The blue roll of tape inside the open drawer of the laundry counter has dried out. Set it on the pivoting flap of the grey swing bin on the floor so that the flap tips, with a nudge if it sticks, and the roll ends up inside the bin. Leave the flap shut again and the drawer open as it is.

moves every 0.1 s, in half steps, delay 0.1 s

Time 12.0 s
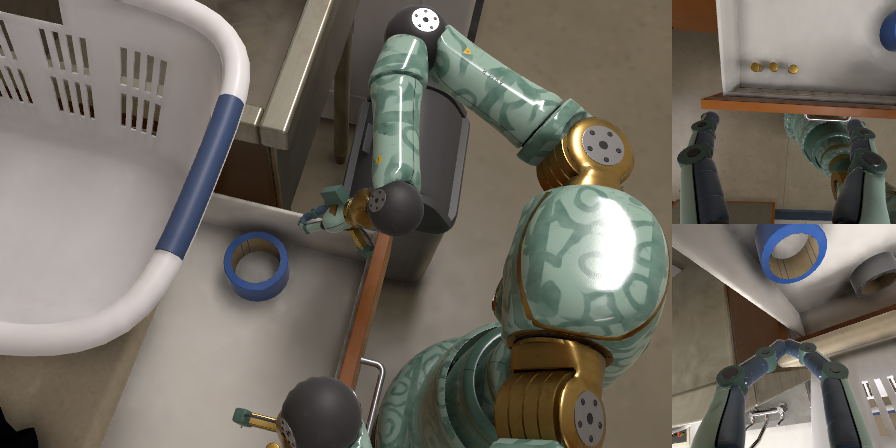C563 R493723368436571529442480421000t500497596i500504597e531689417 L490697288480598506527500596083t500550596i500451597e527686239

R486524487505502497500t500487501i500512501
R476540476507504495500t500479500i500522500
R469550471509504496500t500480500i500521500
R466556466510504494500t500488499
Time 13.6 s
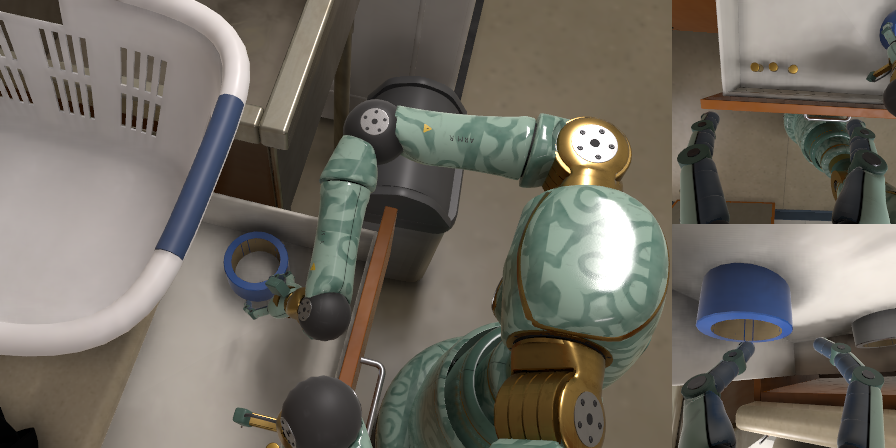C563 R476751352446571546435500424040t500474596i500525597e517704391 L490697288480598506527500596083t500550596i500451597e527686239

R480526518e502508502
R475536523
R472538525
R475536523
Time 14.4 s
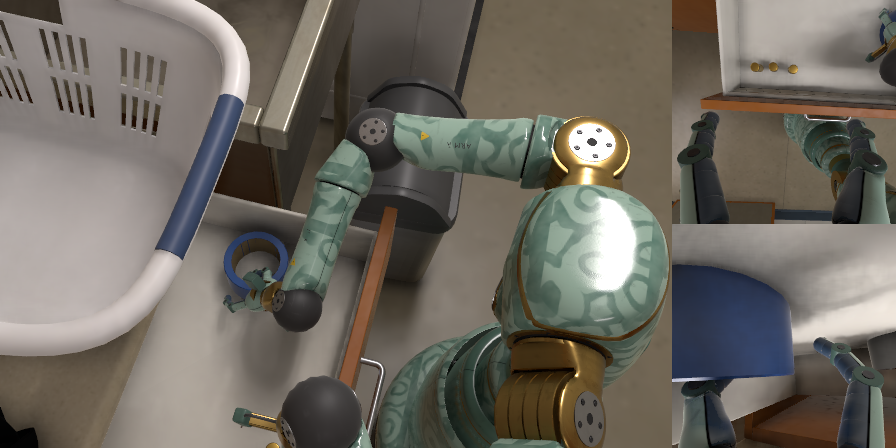C563 R466763359446571546435500424040t500474596i500525597e518710391 L490697288480598506527500596083t500550596i500451597e527685239

hold
hold
Rt500505500i500495500
hold
Rt500505500i500495500
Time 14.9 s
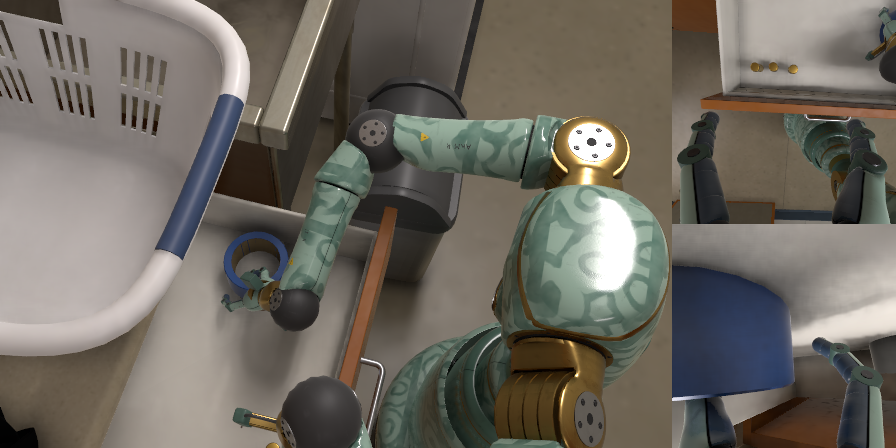C563 R465764360446571546435500424036t500477597i500523597e518711391 L490697288480598506527500596083t500550596i500451597e527685239

Rt500505500i500495500
Rt500505500i500495500
Rt500505500i500495500
Rt500505500i500495500
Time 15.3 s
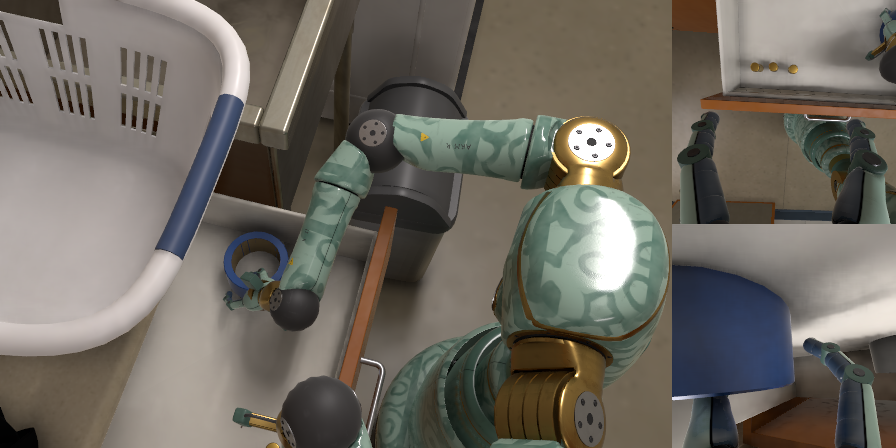C563 R465764360446571546435500424024t500483596i500518597e518711391 L490697288480598506527500596083t500550596i500451597e527685239

Rt500505500i500495500
Rt500505500i500495500
Rt500505500i500495500
Rt500505500i500495500
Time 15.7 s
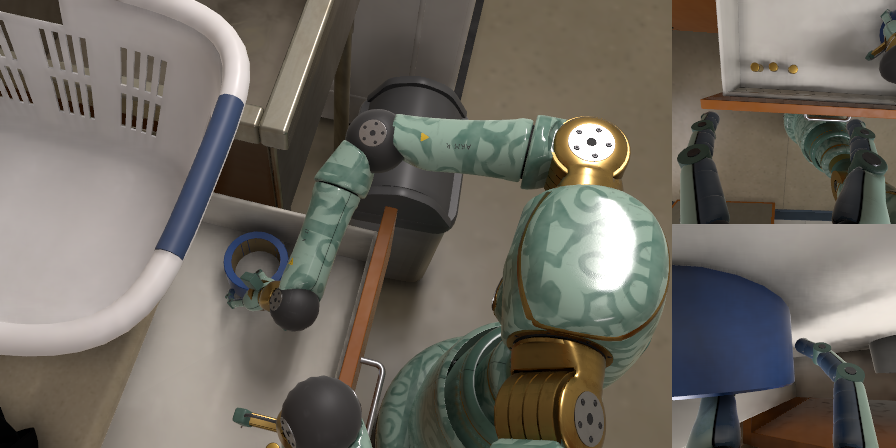C563 R465764360446571546435500424012t500489597i500512597e518711391 L490697288480598506527500596083t500550596i500451597e527685239

Rt500501500i500494500
Rt500514493i500480490
Rt500525482i500466472
Rt500532471i500462455
Rt500530472i500463457
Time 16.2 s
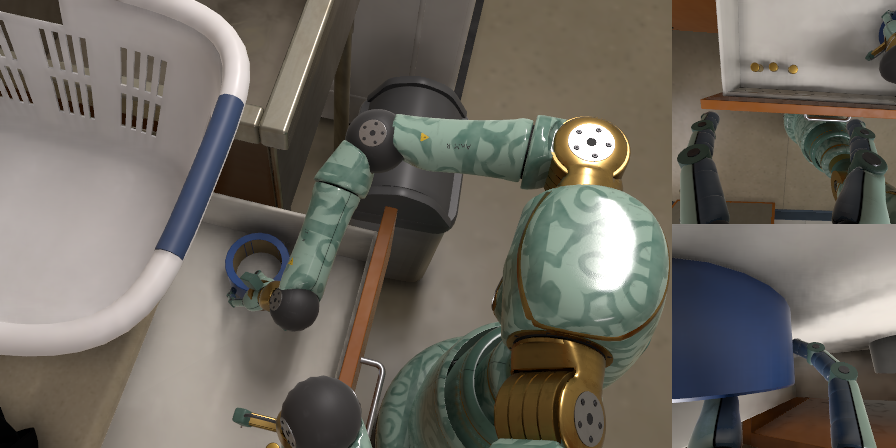C563 R465764360446571546435500424006t500492596i500508596e518711391 L490697288480598506527500596083t500550596i500451597e527685239

Rt500529476i500464463
Rt500524484i500468474
Rt500517491i500476485
R504496501t500516491i500477486
R507484497
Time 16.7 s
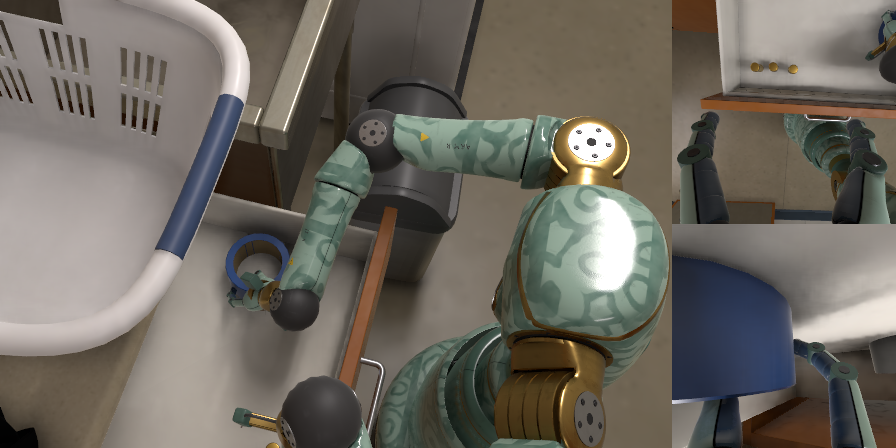C563 R465764360446571546435500424006t500492596i500508596e518711391 L490697288480598506527500596083t500550596i500451597e527685239

R512468492t500517491
R515450487
R518434481t500519489i500475484
R522416476t500522486i500471479e495452493
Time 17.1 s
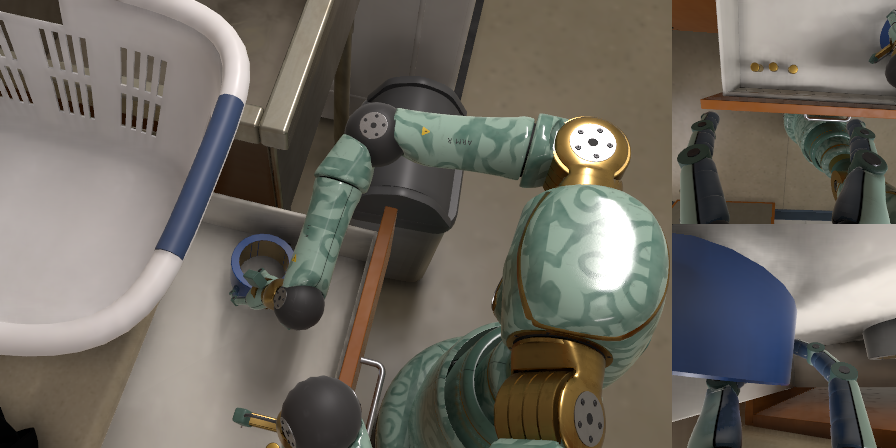C563 R467756358446571546435500424006t500491596i500508596e518708392 L490697288480598506527500596083t500550596i500451597e527685239

R524404473t500525483i500468474e496444489
R525396471t500527479i500466469e499444487
R524396475t500529476i500464463e501444486
R532400493t500531472i500463457e511426498 Le498500502
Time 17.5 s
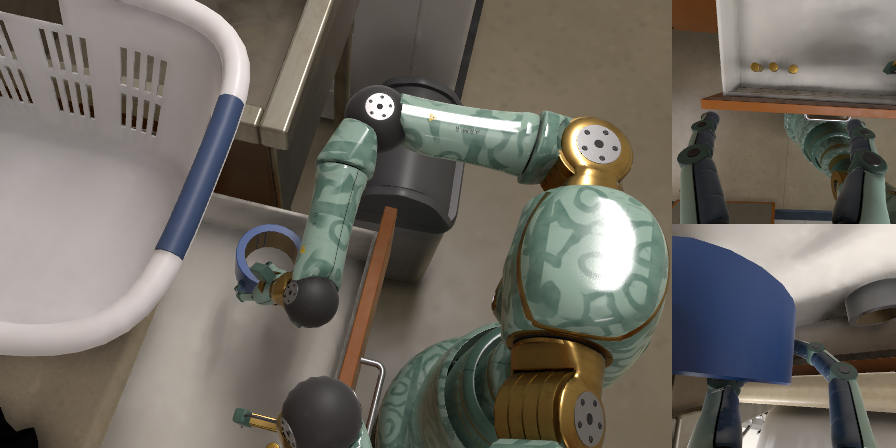C563 R472736351446571546435500424006t500492596i500508596e517697390 L490697288480598506527500596083t500550596i500451597e527686239

R542410513500504500500e522410513
R542440532495516503500e526422520
R539470545490528506500t500530473e526440520
R538492561489536506500e528456533
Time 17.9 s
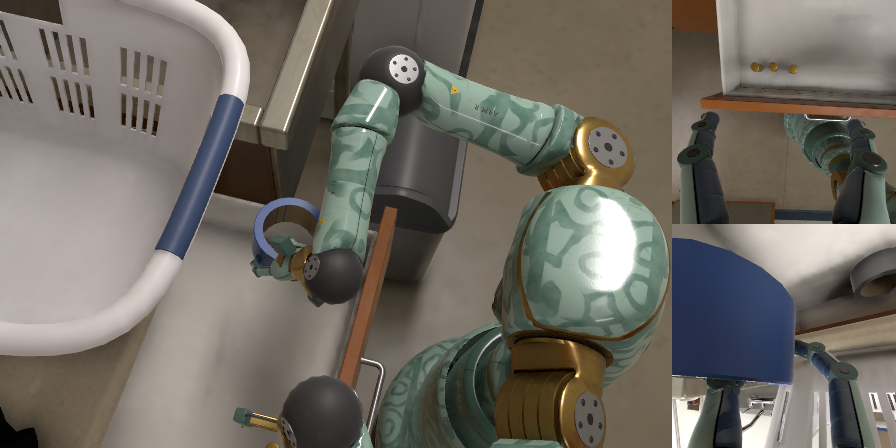C563 R480721355448571548429497429005t500492596i500508596e521680392 L490697288480598506527500596083t500550596i500451597e527685239

R543504577489536506500e531466544
R546514588490536506500e534480559
R549516593490536508500
R549518595488536508500
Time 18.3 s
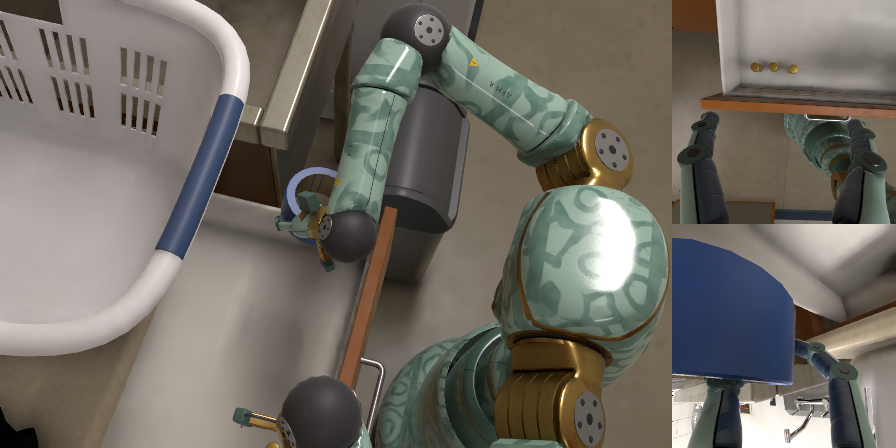C563 R489723372459573555414488451005t500492596i500508596e528672402 L490697288480598506527500596083t500550596i500451597e527686239

R549522595488536508500
R551528595490536506500
R551532593490534506500e555522569
R551540587489534506500
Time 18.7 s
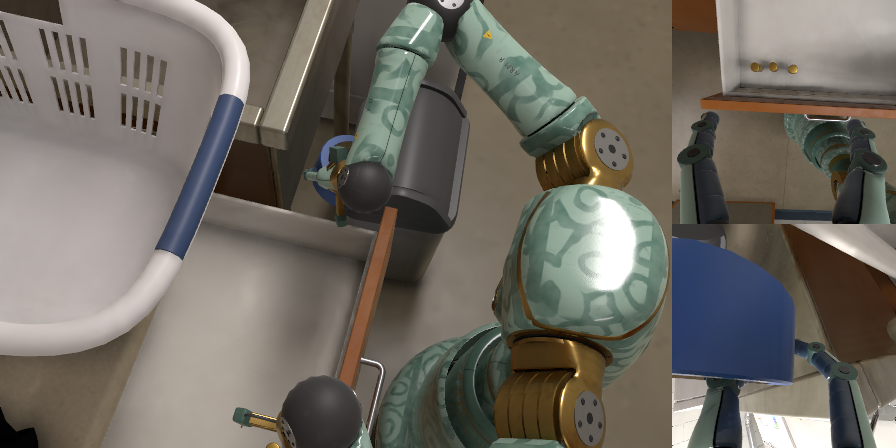C563 R499728392470575558405480476005t500492596i500508596e537676419 L490697288480598506527500596083t500550596i500451597e527686239

R548546582488536508500
R547554578488536508500
R548558572490534506500
R549564568490534506500
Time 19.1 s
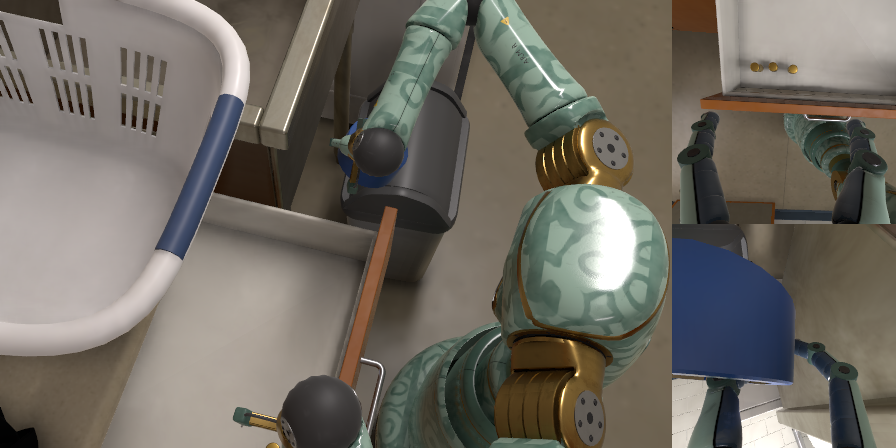C563 R509739409481579558404474503005t500492596i500508596e550684432 L490697288480598506527500596083t500550596i500451597e527686239

R549570568490534506500
R549574568489534506500
R547574566489534506500e564554524
R548572564490534508500e567550521
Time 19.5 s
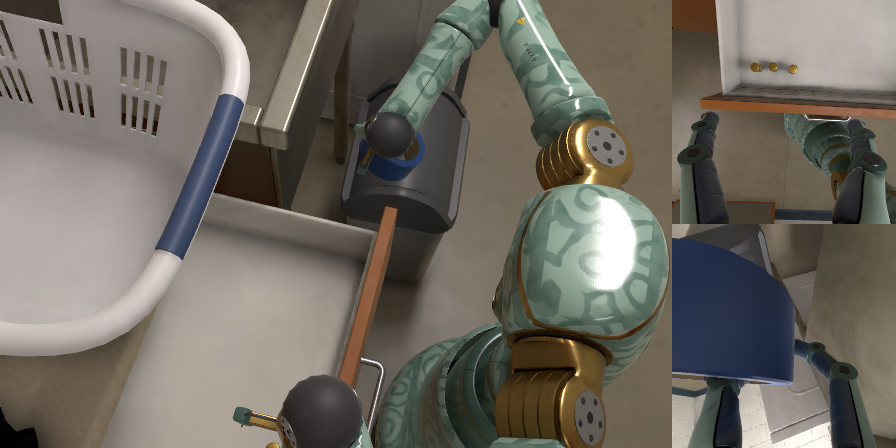C563 R519755424491583555409471529005t500492596i500508596e563694440 L490697288480598506527500596083t500550596i500451597e527686239

R547572566490534508500e564544514
R547570566490534506500e556534508
R548570562489534506500
R545568557488536508500
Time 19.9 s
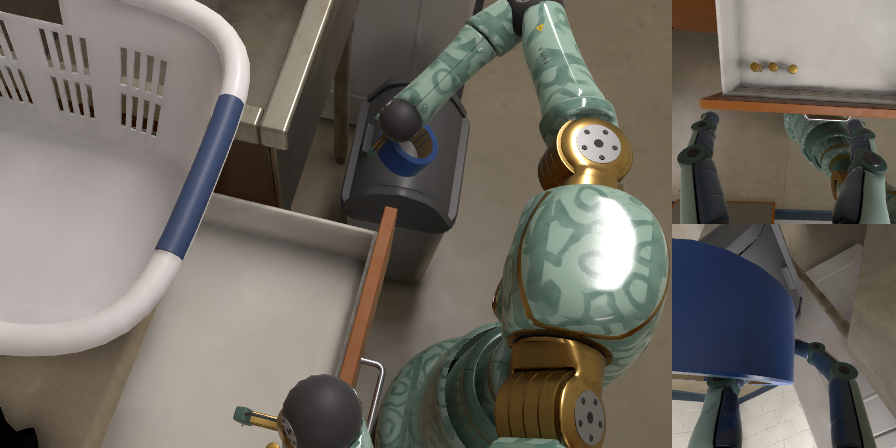C563 R529771438500587550421469553005t500492596i500508596e576704444 L490696288480598506527500596083t500550596i500451597e526686239

R544568553488536508500
R546572553490534508500
R550576554490532506500
R552576552490534506500
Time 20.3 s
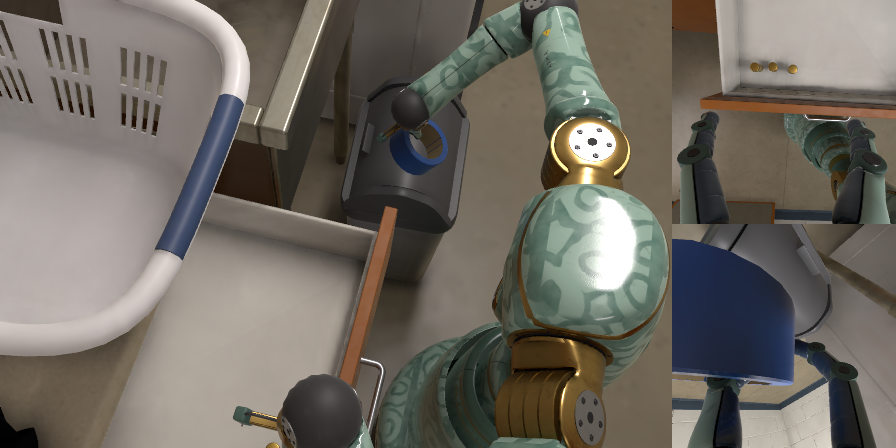C563 R538787449507590542439471574005t500492596i500508596e583707444 L490697288480598506527500596083t500550596i500451597e526686239

R551576548488534508500
R548574543488534508500
R544568540490532506500e487532495
R539560535492528507500
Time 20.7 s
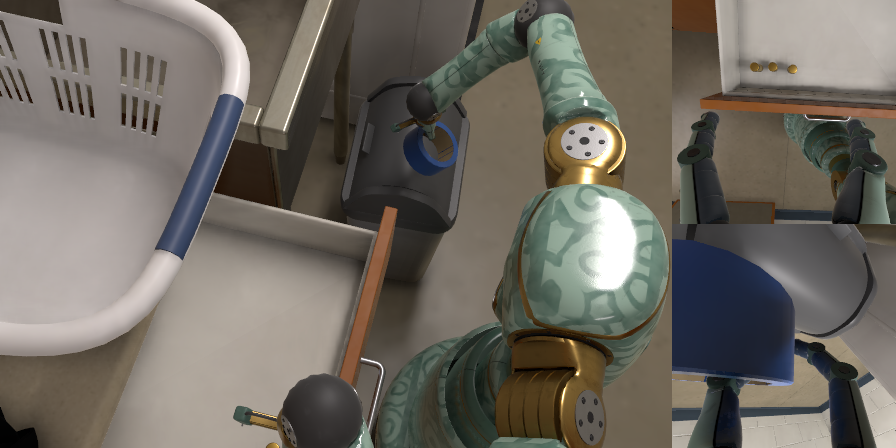C563 R549803460512594532461475589005t500492596i500508596e582712443 L490697288480598506527500596083t500550596i500451597e526686239

R536554530492526507500
R531546525493522505500
R526540520493520505500
R521532517495516505500
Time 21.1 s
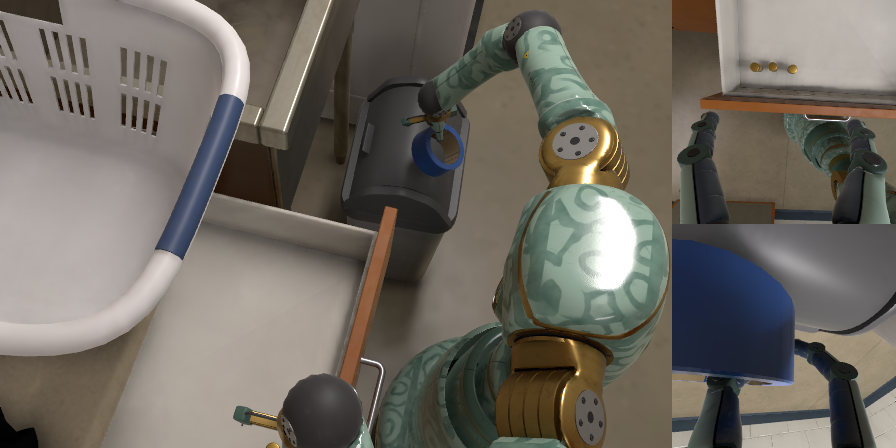C563 R556815466514596525479478595005t500492596i500508596e579718442 L490697288480598506527500596083t500550596i500451597e526686239

R517522514495512503500
R511510506
R504502501
hold
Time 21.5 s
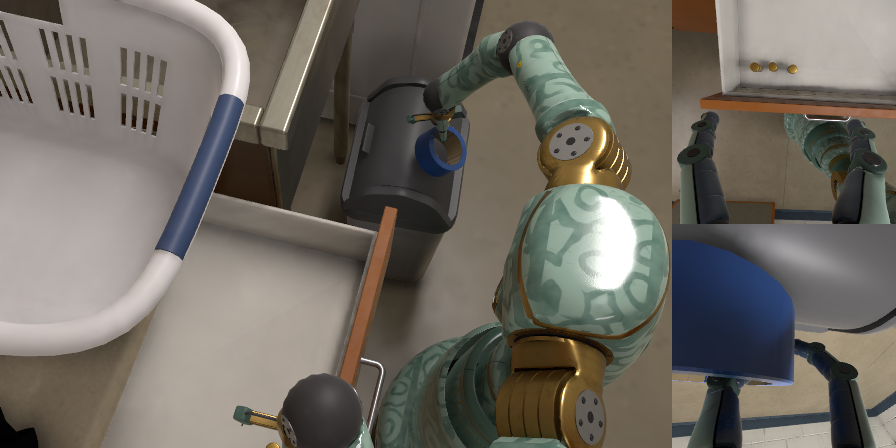C563 R559820469514597521486481597005t500492596i500508596e578723440 L490697289480598506527500596083t500550596i500451597e526686239

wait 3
R500496498
R501496496
hold
hold
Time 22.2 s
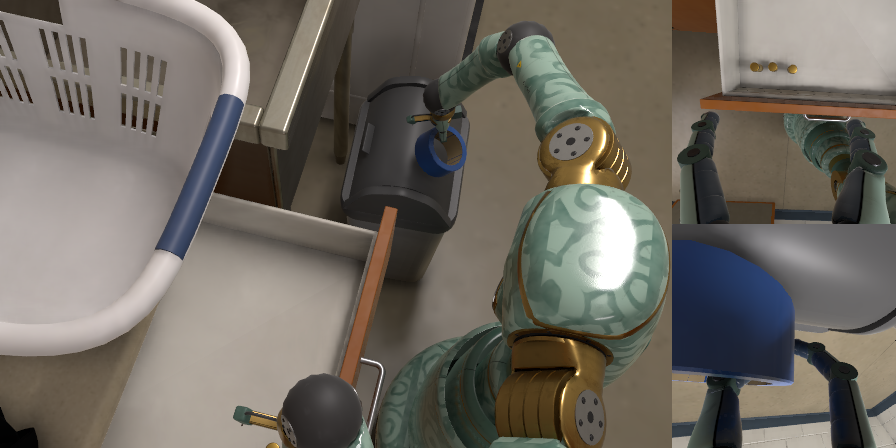C563 R559819468514597521486481597005t500492596i500508596e577723440 L490697288480598506527500596083t500550596i500451597e526686239

R500498498
hold
R501506496499498504500
R500522492496492509500
R498534491497488516500
R500536492500486520500
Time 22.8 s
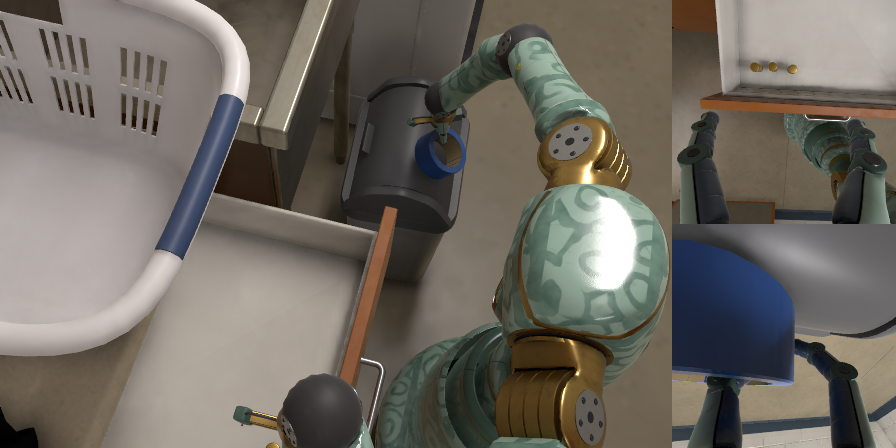C563 R558822468510597520485481597005t500492596i500508596e577724440 L490697288480598506527500596083t500550596i500451597e526686239

R499532494502490527500
R500526498506496530500
R498524498505500532500
R497522493505500532500
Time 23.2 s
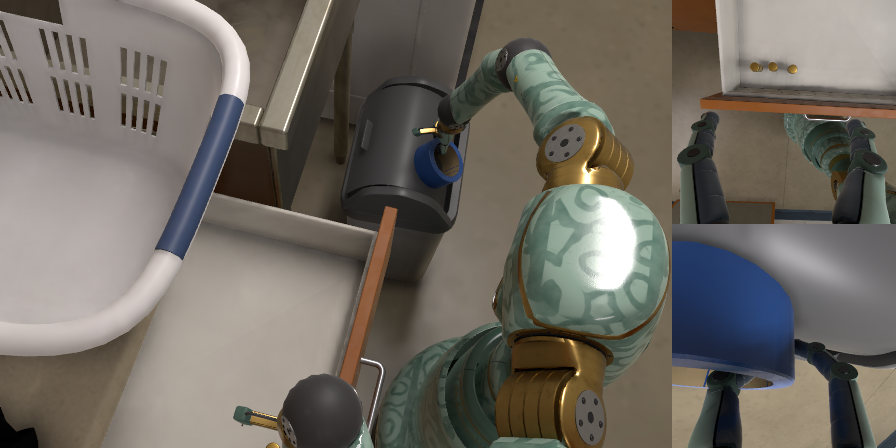C563 R558829467491597522482476595005t500493595i500508596e578730438 L490697288480598506527500596083t500550596i500451597e526686239

R495520493505498532500
R498518502507500532500
R496518501507500532500
R498518502507500532500e521552458
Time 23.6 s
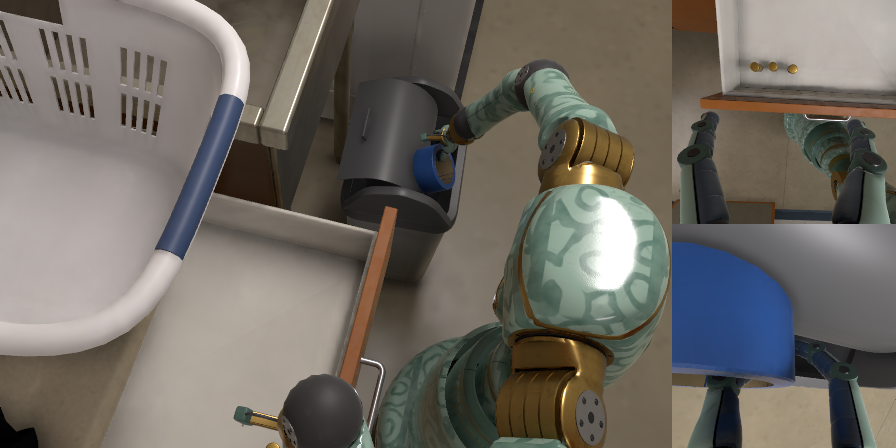C563 R557834466469592526488469594005t500492595i500508596e587739433 L490696288480598506527500596083t500550596i500451597e526686239

R500518502506502530500e507552457
R500516500505502524500e490544461
R498510500504500517500e484532472
hold
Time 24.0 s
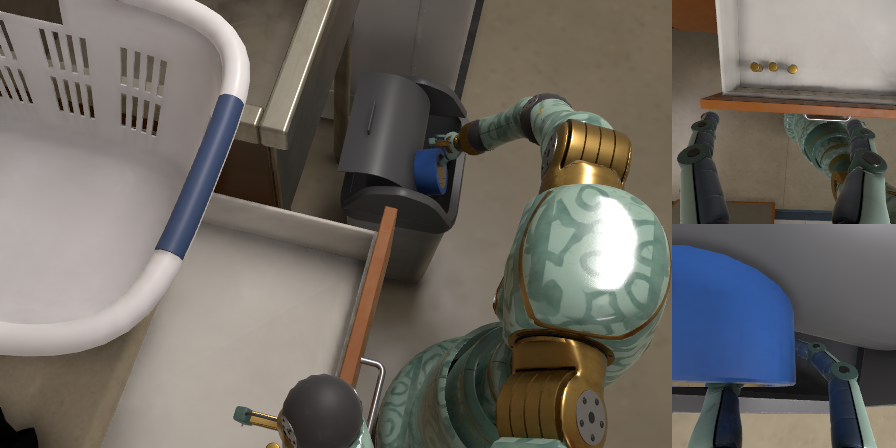C563 R556839467451582530495463593005t500493595i500508596e589749424 L490697288480598506527500596083t500550596i500451597e526686239

hold
R498498500
hold
hold
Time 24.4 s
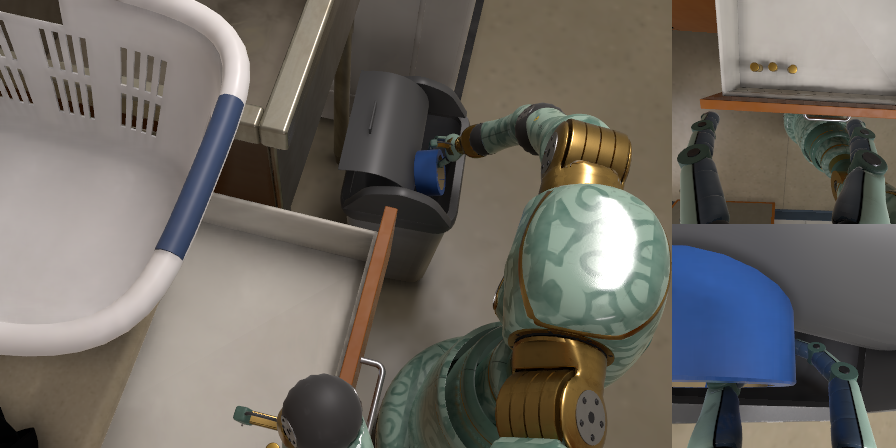C563 R556839467448580531497462592005t500493595i500508596e588751422 L490697288480598506527500596083t500550596i500451597e526686239

hold
R498500500t500519488i500472480
Rt500502499i500497499
R500500498t500498500i500502500
R503498497t500497500i500504500
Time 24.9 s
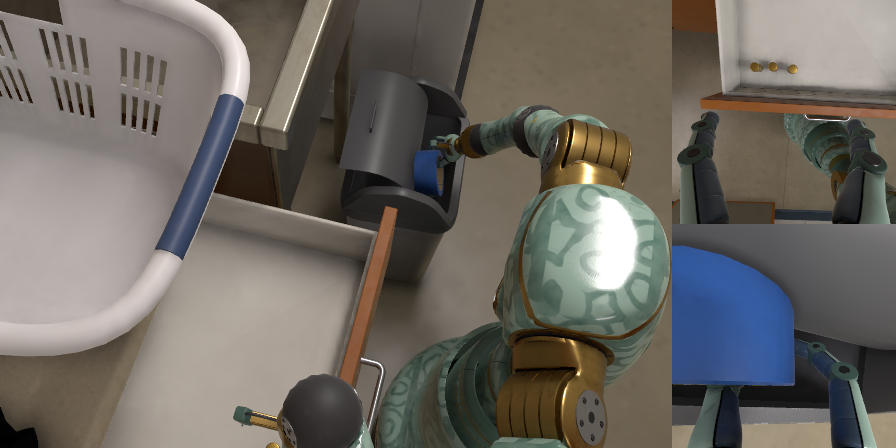C563 R556840467448580531496462592006t500491596i500508596e587752422 L490697288480598506527500596083t500550596i500451597e526686239

R510490494t500493499i500509500
R516478491t500492499i500510500
R521468488t500492499i500510500
R521462486t500494500i500504500
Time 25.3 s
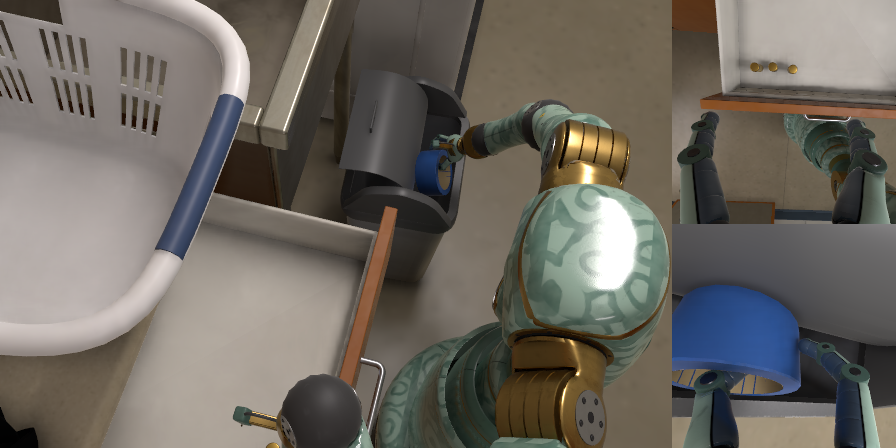C563 R557838466448580531497462592023t500483596i500516596e593749424 L490697288480598506527500596083t500550596i500451597e526686239

R522460484i500500501
R524460485i500498500
R519466488t500503500
R514476491t500504501i500499500
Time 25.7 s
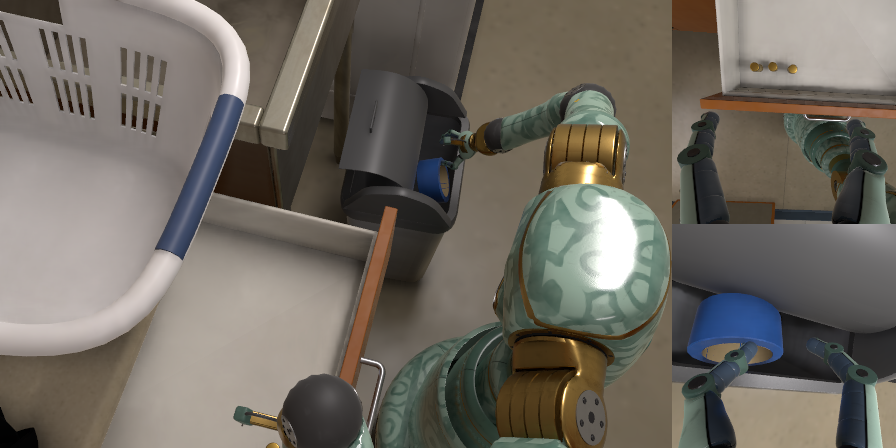C563 R562830463448580531497462592033t500476596i500520597e606742426 L490697288480598506527500596083t500550596i500451597e526686239

R507488495
Rt500502500
R502498500
hold
